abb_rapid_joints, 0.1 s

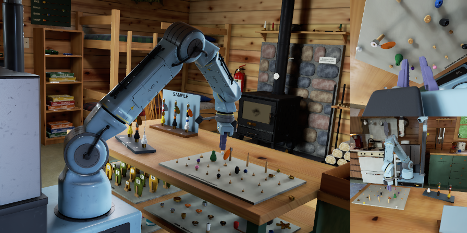R joints 25 37 31 96 -39 63 38, 589 -44 85, -1 0 -100, -66 -75 0, 21. Torso joints 465. Base. Camera -426 -871 432, 67 72 -19, 74 -67 6
MoveAbsJ [25.3,37.1,30.7,95.6,-39.2,63.3,38.0], vmax, fine, tool0;
g_MoveTo 21.1;
Set_torso [465.0];
Set_base [0.0,0.0,0.0];

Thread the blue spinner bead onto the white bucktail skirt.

MoveAbsJ [29.3,39.9,29.4,92.5,-40.5,63.6,35.7], vmax, fine, tool0;
Set_base [0.0,0.2,0.0];
